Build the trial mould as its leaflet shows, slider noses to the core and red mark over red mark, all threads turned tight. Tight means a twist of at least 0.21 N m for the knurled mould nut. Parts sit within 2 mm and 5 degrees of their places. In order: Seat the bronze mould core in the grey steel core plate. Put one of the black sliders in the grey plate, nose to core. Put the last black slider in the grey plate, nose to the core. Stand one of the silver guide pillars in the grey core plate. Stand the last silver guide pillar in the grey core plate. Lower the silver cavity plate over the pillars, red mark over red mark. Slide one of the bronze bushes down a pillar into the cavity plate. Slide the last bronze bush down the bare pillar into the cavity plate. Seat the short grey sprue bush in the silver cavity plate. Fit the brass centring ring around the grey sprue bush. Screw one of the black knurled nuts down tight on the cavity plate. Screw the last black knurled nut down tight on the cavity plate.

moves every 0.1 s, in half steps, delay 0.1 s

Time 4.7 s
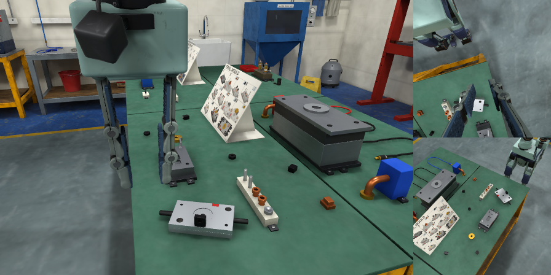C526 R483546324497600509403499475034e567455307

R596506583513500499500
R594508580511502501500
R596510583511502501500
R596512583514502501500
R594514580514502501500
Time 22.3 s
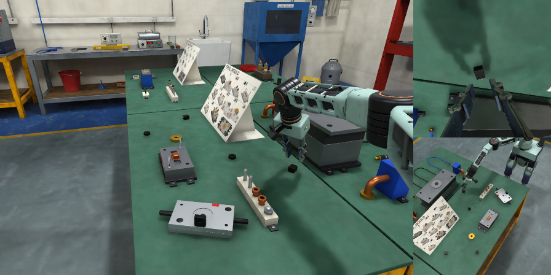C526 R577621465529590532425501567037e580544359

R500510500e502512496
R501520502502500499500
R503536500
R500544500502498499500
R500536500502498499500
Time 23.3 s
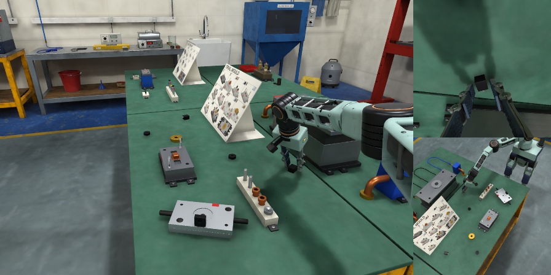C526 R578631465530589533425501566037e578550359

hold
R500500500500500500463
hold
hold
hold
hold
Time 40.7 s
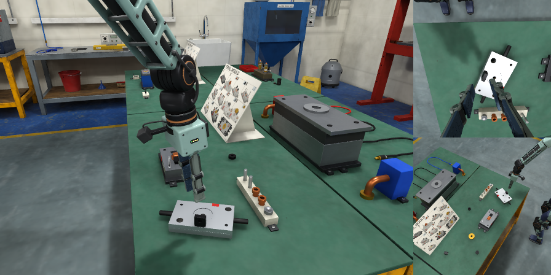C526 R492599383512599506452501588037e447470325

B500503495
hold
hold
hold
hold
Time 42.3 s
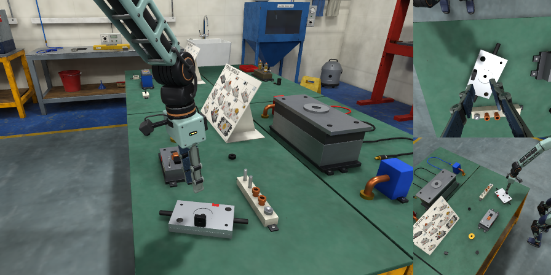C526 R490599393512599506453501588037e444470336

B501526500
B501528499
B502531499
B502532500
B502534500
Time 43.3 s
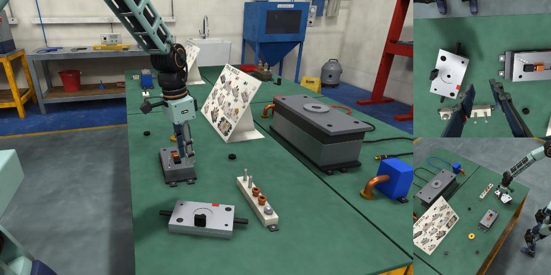C526 R483599426512599506453501589037e437470370

B502539500
B502540499
B502539499
B502539500
B502539500
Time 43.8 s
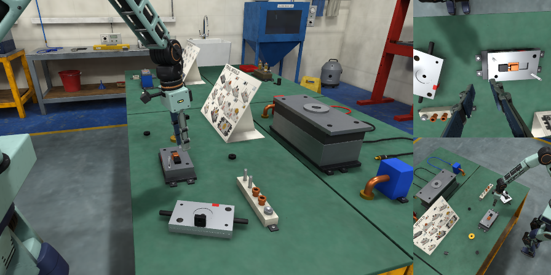C526 R479599447512599505454501589037e433470391

B502540500
B501539500
B501538500
B502537500
B502536500
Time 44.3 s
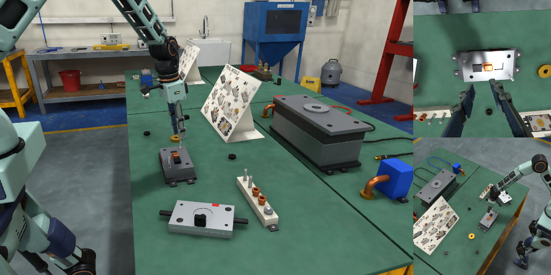C526 R474599468512599505454501589037e428470412

B502535500
B502533500
B502532499
B501530499
B501528500
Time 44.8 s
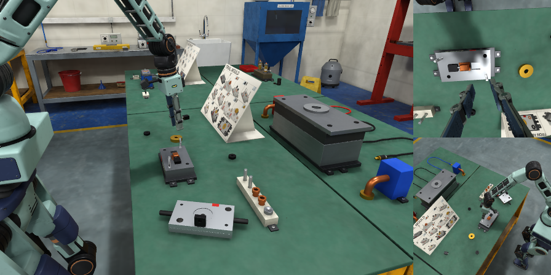C526 R471599487512599505454501589037e425470430

B501527500
B502524500
B501522500
B501520500
B501518500
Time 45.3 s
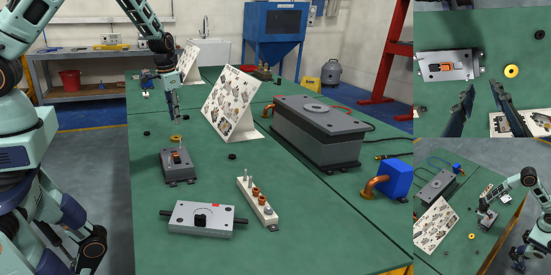C526 R468599500512599505454501589037e422470444

B501515500
B501512500
B500510500
B500508500
B500505500
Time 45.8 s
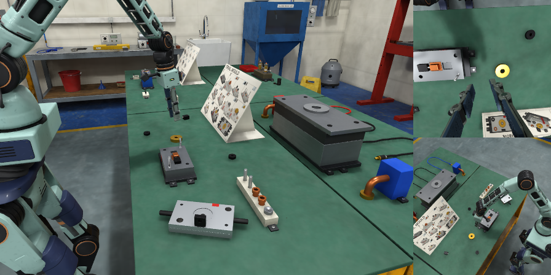C526 R466599508512599505454501589037e420470452

hold
hold
R501498510
R501496526
R501496547
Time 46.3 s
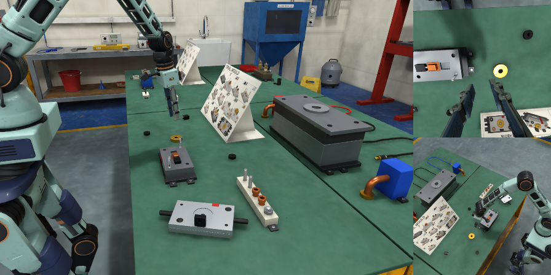C526 R466599510512599505454501589037e420470453

R503496564502500499500
R504498587503498495500
R506500598505496490500
R505500607506496489500
R505502607506496489500
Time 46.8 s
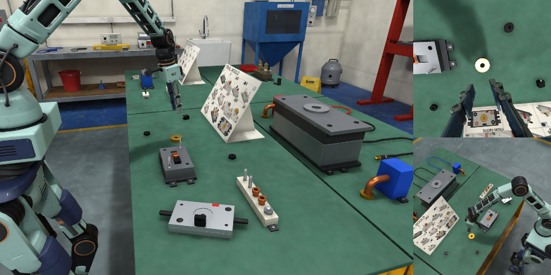C526 R467598529515599507452501588037e421476464

R505506610506496489500
R507510608506496489500
R505514610508494488500e496552559
R507518605508494488500
R508524607509496489500
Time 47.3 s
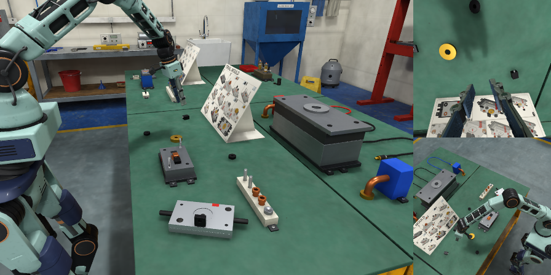C526 R469600559524596513449501586037e419488481

R507530605509496489500
R506542598508496488500
R505552588506496489500
R505560564506496492500
R506558540
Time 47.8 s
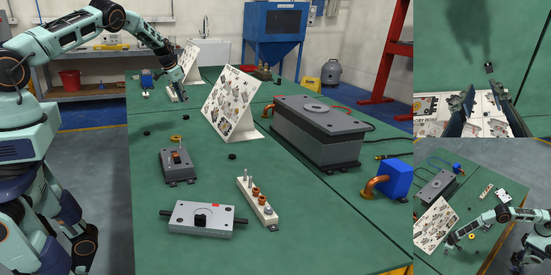C526 R470610587532593519446501584037e416511499

R504544520
R502532509
hold
R502504499
R502500499
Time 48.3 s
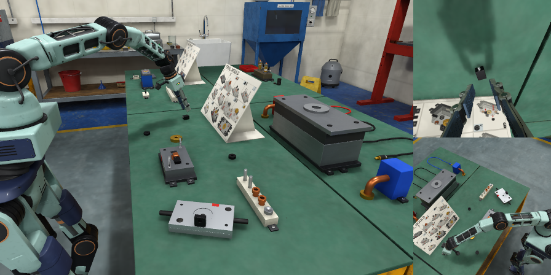C526 R471620592534592521445501583037e415523503

hold
R501502502
R503508503
R502518506
R502532506
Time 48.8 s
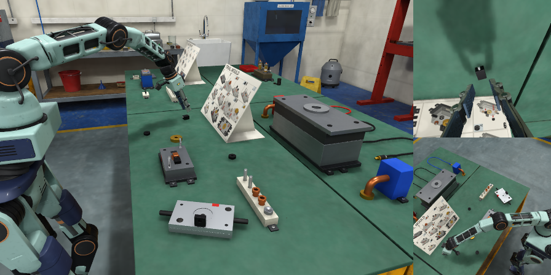C526 R471621593534592522445501583037e415524503

R501544502
R502540499
R501526502
R500512500
hold
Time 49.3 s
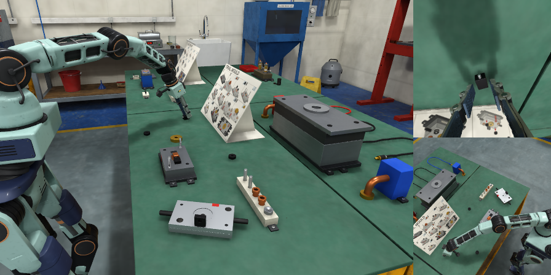C526 R472630593534592522445501583037e414532505

hold
hold
hold
R500500500500500500463
hold
hold
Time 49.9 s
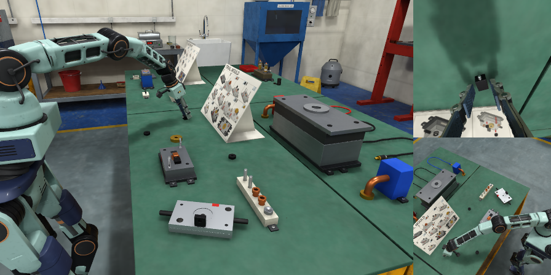C526 R472630593534592522445501583034e414532505

hold
hold
hold
R497496500
R492488499
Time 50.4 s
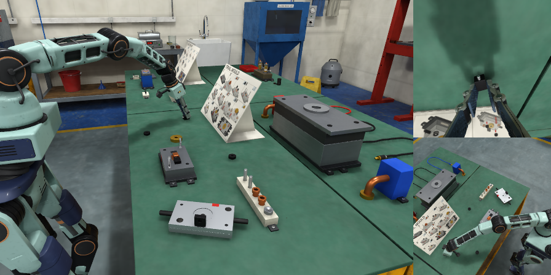C526 R472630593534592522445501583022e414532505

R481476493
R466466479500498500500
R458462454500492500500
R457464429500482500500e507382457
R461470407498472501500
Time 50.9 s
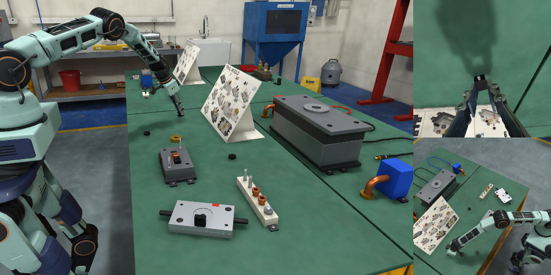C526 R464623586534591524441501581022e413515502

R467474388498462501500
R475480379498458501500
R479484375498454501500
R485488378497454500500
R492492377497454500500
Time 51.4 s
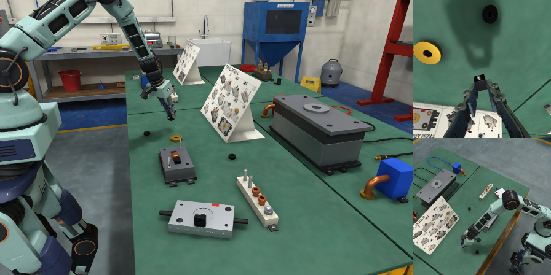C526 R456617555523591535416501554022e418488482

R494494378498454501500
R499494379498456501500
R504494383500456500500e572512342
R508498382500456500500e563524334
R513498380500456500500e552542325
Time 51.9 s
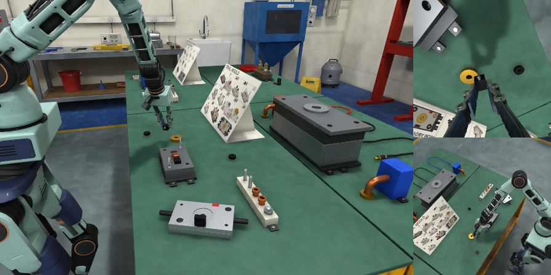C526 R455616522508592539401501516022e433481447

R517498379501454502500e539562313
R526498380503456500500e522574314
R532500387502464499500
R540502399500474500500
R545504421500484500500
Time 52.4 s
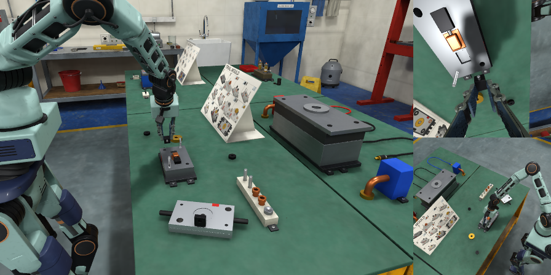C526 R460616490492592539402501478022e440495402

R543506449
R533508474
R520508493
R510506499499500498500
hold
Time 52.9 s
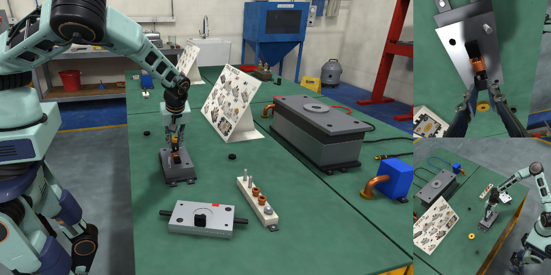C526 R468618480490591539404501473022e439504390

hold
hold
R499502498
R496506498498500501500
R494508500
R494508500498498501500
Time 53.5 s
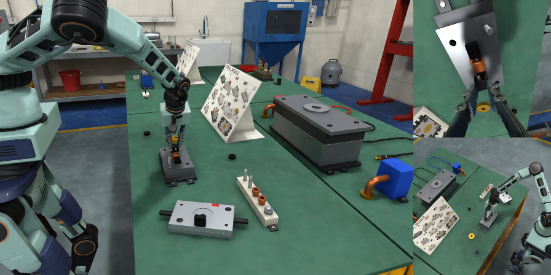C526 R468619480490592539404501473022e439504390

R494510500
R497510500
R498510501
R498510501
R500512500
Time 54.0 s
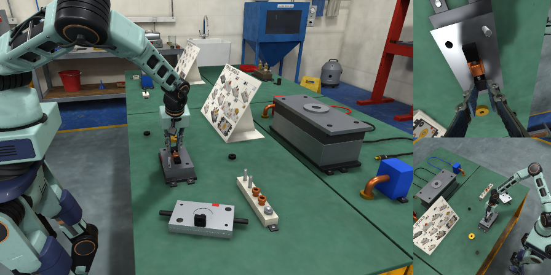C526 R467621480489592538404500472022e440505391

R500514500
hold
hold
R500502500500500500512
hold
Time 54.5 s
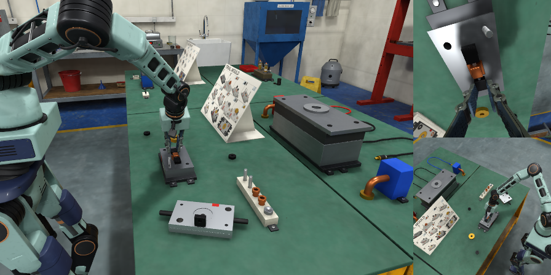C526 R466623480489592538404500473022e441506392

hold
hold
hold
R500502500
R500498500
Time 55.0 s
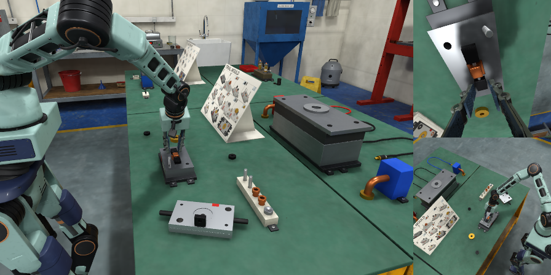C526 R466623480489592538404500472034e441506392

R500488500
R506476495500502500500
R521468484500504500500
R541468475497512500500
R559476464492532499500e486470502
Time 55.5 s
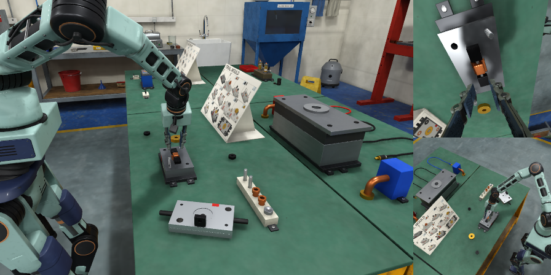C526 R470618478490592538403500475035e439504390

R571484457486552499500e487456519
R578488453484564500500e492448539
R581492450481570503500e496448556
R577496452481570506500e503462561
R577496454482570507500e507478560
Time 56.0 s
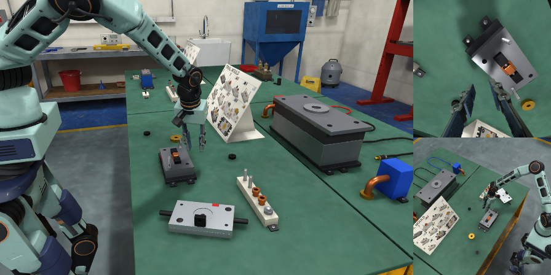C526 R490614465506597525404499529035e437493397

R577496452484570509500e514494556
R577500452485570510500e520508551
R577500452486570512500e528524547
R576502453488570513500e532540543
R573502453489566515500e534552536
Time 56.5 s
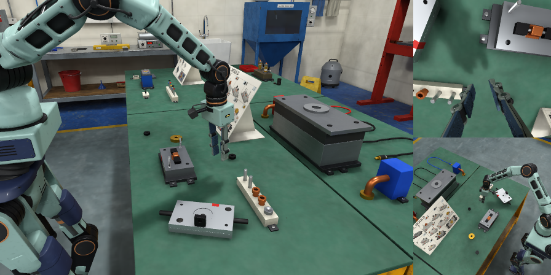C526 R511613452506600506444498583035e442494411

R567502455492556512500e533558529
R562504462497538508500
R555504466498524504500
R540504476
R525502486
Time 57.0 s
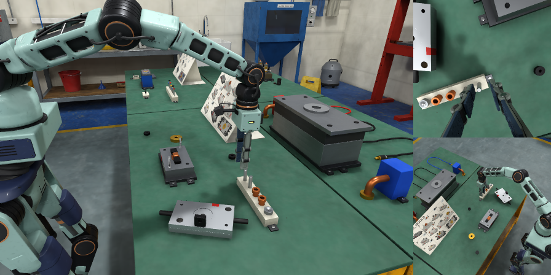C526 R527614441498600501480499598035e450510418

R510502494499500498500
hold
hold
hold
R502506499499500498491
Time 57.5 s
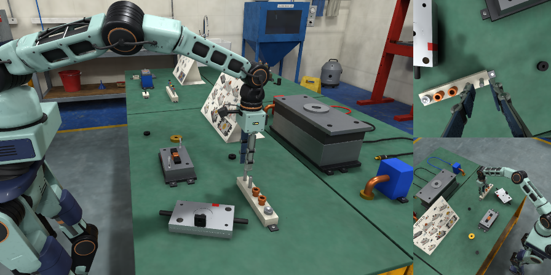C526 R530614440498600500480499598035e451513419

R502516499497500497500
R500530500
R500536500499498498500
R500532500
R501520502
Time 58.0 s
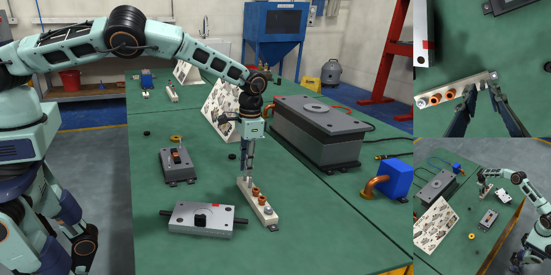C526 R530620440500600499479501598026e452515419

R500510500
hold
hold
R500500500
R500500500500500500474
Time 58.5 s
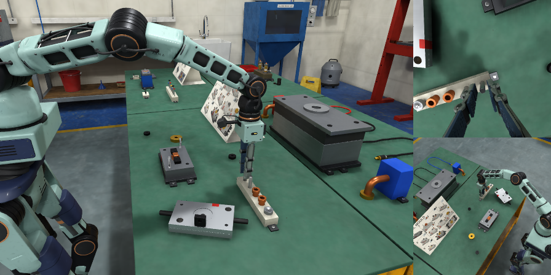C526 R530622440500600499479501598026e452517419

hold
hold
hold
hold
hold
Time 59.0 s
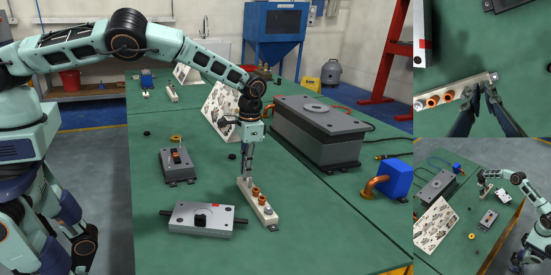C526 R530622440500600499479501598011e452517419

hold
R500490500
R500480500
R500472500
R498470501
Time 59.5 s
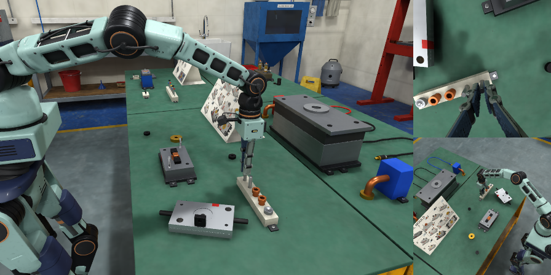C526 R530619440500600499479501598010e452515419

R497466503
R487464506
R465462515
R439464524
R418472531e463422487
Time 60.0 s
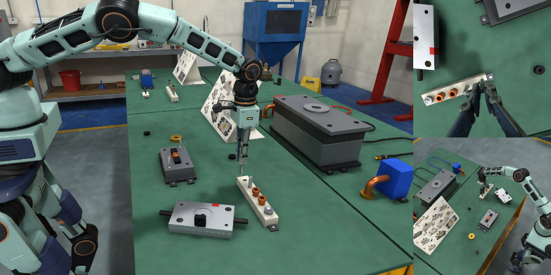C526 R524610442501600499479501598010e449506419

R405480537e461426492
R401488538e460432500
R397494539e460438508
R399500540e464448513
R404506539
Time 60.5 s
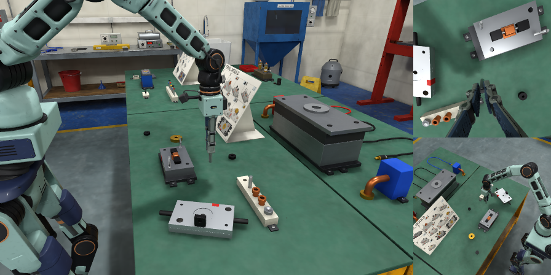C526 R498606452501600499479502598010e437485418

R417512532
R436514524500500503500
R459518514
R481518506
R493512504
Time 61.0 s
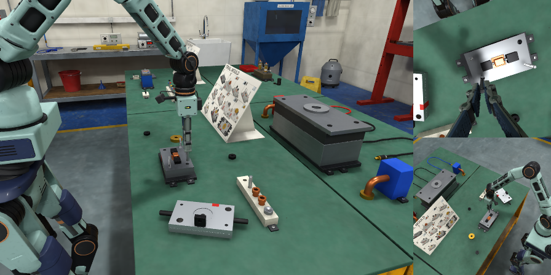C526 R481610459500600498479502598010e432477423

hold
hold
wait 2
R502504499
R503508500499500498500
R503512500
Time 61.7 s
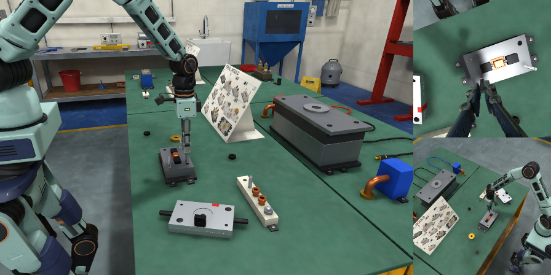C526 R481611459500600499479501598010e432478423

R500512500
R500512497
R500512500
R500512500
R500510500
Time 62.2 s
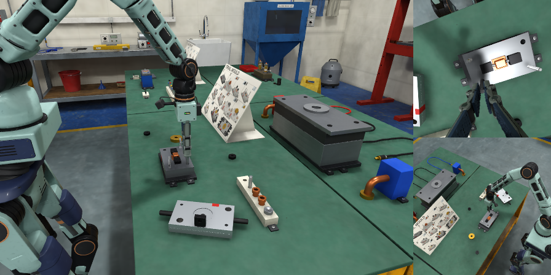C526 R481615459501600498479502598010e434480424

R500510500
R500510500
R500510500
R500508500
R500504500
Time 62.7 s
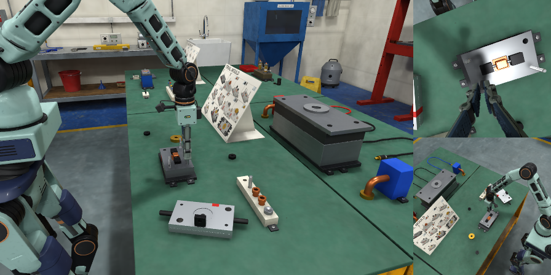C526 R481618459501600498479502598010e435481425

hold
R500502500
hold
R500502500500500500515
hold
R500500500
R500496500
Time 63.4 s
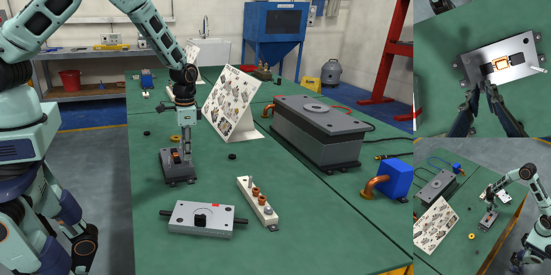C526 R481618459501600498479502598021e435482425

R500492500
R500484500
R503474497
R512464492
R534462481500508500500
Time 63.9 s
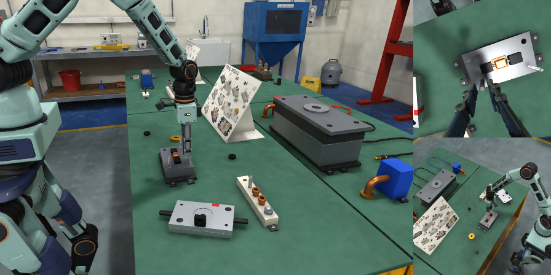C526 R481615459501600498479502598026e434480425

R563472466501522502500e510516475
R586486452500538503500e526534475
R601494442500552503500
R603498442500560500500
R606500439502564499500
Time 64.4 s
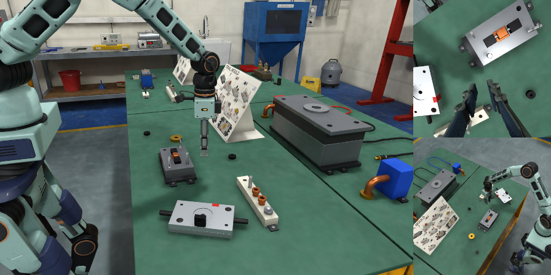C526 R496608450499600498500502600026e437485419

R603504442502560499500
R597508445500556500500
R584512453499546498500
R568514462500530497500
R550514472500516497500
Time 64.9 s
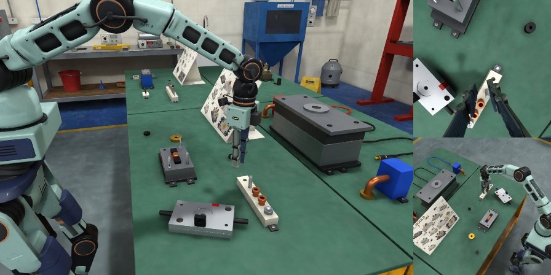C526 R525609434497600500556502583026e448504419

R532514482
R518512493
hold
R502502499
hold
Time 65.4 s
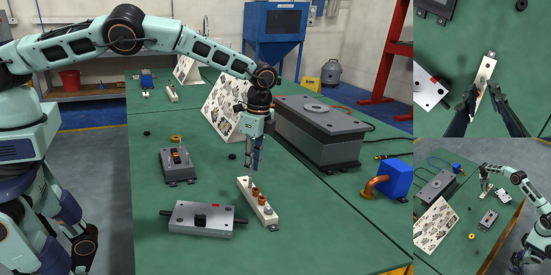C526 R533612429498600500562501579026e452514420

hold
R500508500499500498500
R500518503
R500534503499500498500
R498544501499500498500
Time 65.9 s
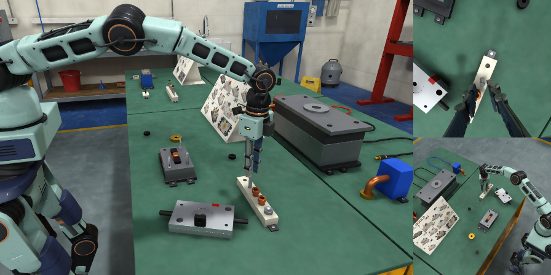C526 R533615430499600499562501579026e452514420

R500538500
R500524500
R500512500
hold
hold
